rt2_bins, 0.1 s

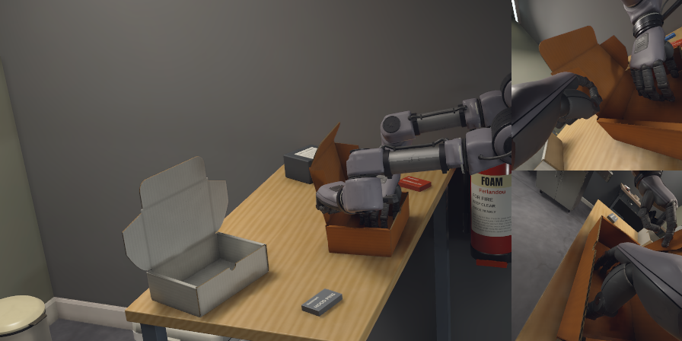R 420 -115 867, 1 1 -100, 34 94 1, 71, tips 16 2 124, 24 88 125, 5 89 125, -15 89 122, -37 88 109. L 525 24 944, 25 -40 -88, -47 75 -47, 0, tips 32 -78 94, 26 -110 121, 5 -40 64, -11 -37 59, -27 -36 54. Base. Camera 269 1634 1665, 25 -91 -34, -97 -23 -11

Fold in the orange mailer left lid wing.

0 128 128 128 128 128 128 74 128 128 128 128 128 128 128 128 128 128 128 128 128 128 128 119 129 128 128 128 128 255 128 128 128 128 128 128 128 128 128 128 128 128 128 128 128 128 128 128
